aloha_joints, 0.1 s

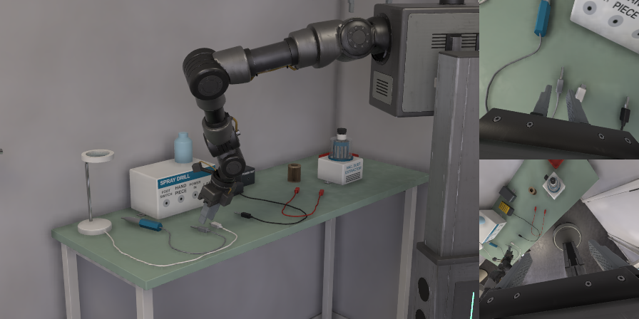R joints 156 -13 -133 81 -27 71 -159, 454 50 630, 0 0 -100, 0 -100 0, 110. L joints -13 83 -48 107 -10 -40 128, 275 601 50, 31 28 -91, 67 -74 0, 29. Torso joints 932. Camera -1563 910 758, 94 -21 -27, -22 -98 0
[-0.228, 1.440, -0.843, 1.868, -0.168, -0.693, 2.237, 0.27, 2.730, -0.229, -2.323, 1.422, -0.480, 1.240, -2.767, 1.00, 0.932]

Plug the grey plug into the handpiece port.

[-0.203, 1.387, -0.832, 1.809, -0.202, -0.688, 2.235, 0.27, 2.729, -0.230, -2.324, 1.420, -0.480, 1.241, -2.767, 1.00, 0.932]
